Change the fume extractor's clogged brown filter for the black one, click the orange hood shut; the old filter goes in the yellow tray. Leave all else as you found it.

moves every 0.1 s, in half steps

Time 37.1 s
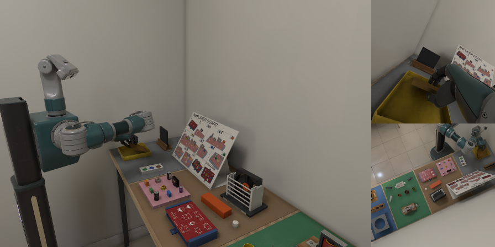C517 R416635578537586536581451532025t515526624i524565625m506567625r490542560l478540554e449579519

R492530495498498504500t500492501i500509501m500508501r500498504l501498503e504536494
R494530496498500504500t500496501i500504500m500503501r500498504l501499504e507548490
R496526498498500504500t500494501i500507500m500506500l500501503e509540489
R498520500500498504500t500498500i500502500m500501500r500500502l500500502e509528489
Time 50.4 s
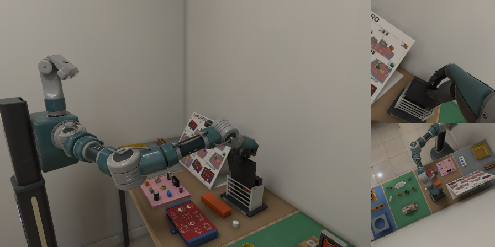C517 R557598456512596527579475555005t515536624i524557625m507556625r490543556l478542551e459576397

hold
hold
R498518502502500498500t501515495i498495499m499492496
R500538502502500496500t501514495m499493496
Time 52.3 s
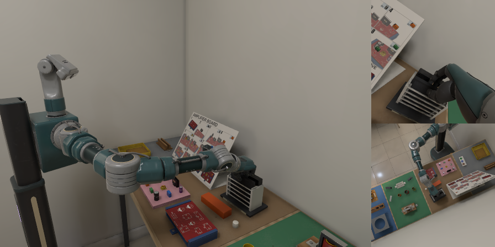C517 R559620457519594530577467554008t516535625i524558625m506557626r490543556l478542551e456578395

R494496500t500499500
R494484500t500498500i500502500m500502500
R494468500t500498500i500502500m500502500
R490456497t500496500i500504500m500504500
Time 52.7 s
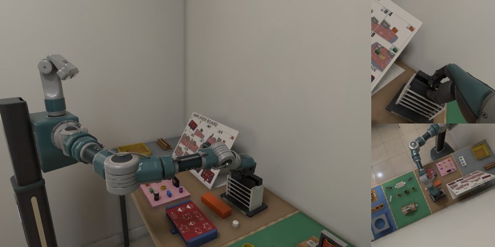C517 R558616456519594530577467554013t516533625i524561626m506560626r490543556l478542551e456578394

R484454497t500499500i500502500r500499502l500499501
R468470494498502496500t500494500i500506500m500507499r500498503l501498503
R451490490494504494500t500489500i500511500m500511499r500498507l501498506
R425508482489506491500t500485500i500515500m500515500r500500504
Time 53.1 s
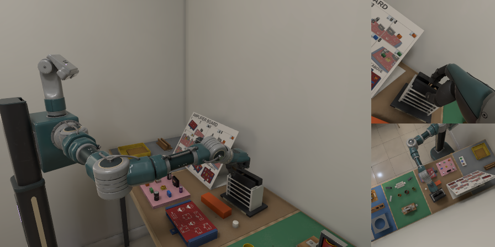C517 R551611454522594526578467554032t516524625i524570626m507570625r490541561l479540556e451578389

R409520479487506491500t500484500i500516500m500516500r500500503
R409540479490504493500i500510500r500500502l500500502
R423558484496502496500
R443568488r500500502l500500502
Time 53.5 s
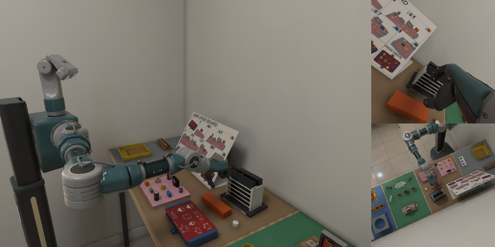C517 R534621449528594520577466553057t515511625i524583626m507583625r490541564l478539558e436578379

R461566491
R478556496r500499501
R490544501r500499501
R496526502
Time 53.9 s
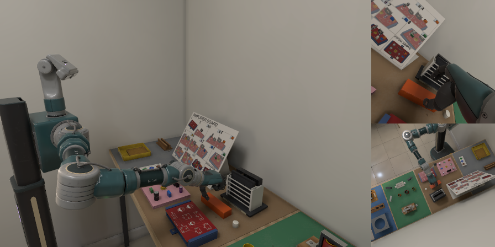C517 R530633448528594520577466553058t515510625i524583626m507583625r490540565l478539559e432577377

hold
hold
hold
hold
R502522506498498500500
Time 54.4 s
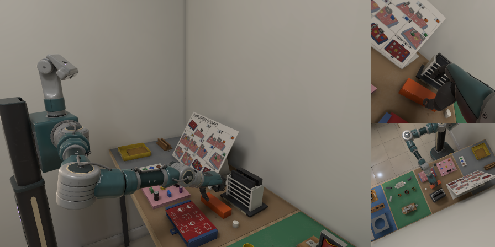C517 R530633448528594520577466553058t515510625i524583626m507583625r490540566l478539559e433577377

R505544510
R505546510m500499500
R502536506t500503500i500498500m500497500
R498530504t500505500i500495500m500495500
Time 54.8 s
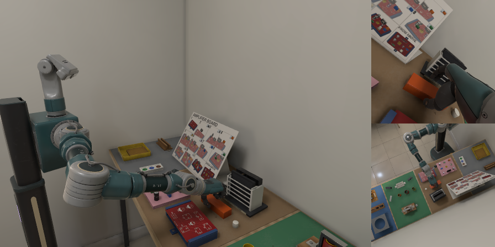C517 R531643449527594519577466554055t516512625i524582626m507581625r490540566l478539559e437577379

R498526502m500495500
R498516502t499504500i500495500m500495500
Rt499504500i500495500m500495500
R496502504t499504500i500494500m500495500
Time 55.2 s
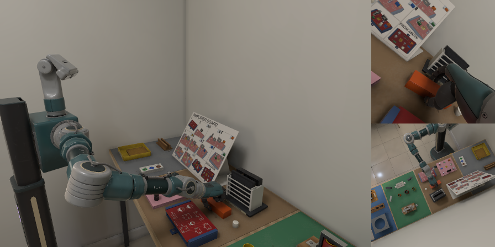C517 R531645449528594519577466554045t515516625i524576626m507576626r490540566l478539559e438578380

Rt500499500i500497500m499500500
Rt500505499m500498499
Rt501511499i499495499m500495499r500500497l501500498
Rt501516497i499493498m500493498
Rr500500497l501500497
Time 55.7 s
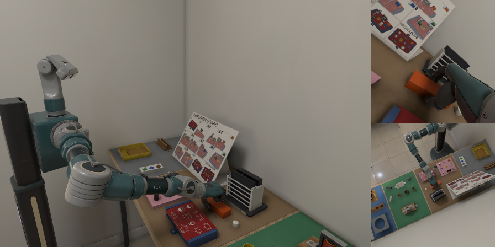C517 R531645449528594519577466554043t515517624i523574625m506575625r490540563l479539558e438578380

Rt501516497i500492498m500492498r500500497
Rt501515498l500500498
R498496502i499492499r500500497l500500498
R498480502
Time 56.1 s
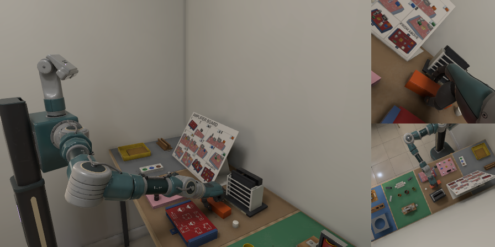C517 R531645449527594519577466554042t515517624i524574625m507574625r490540560l479540555e438578380

R498458504r500501497l500501498
R500430504e486496493
R504408504t502516497r500501498l500501498e486502495
R510396505
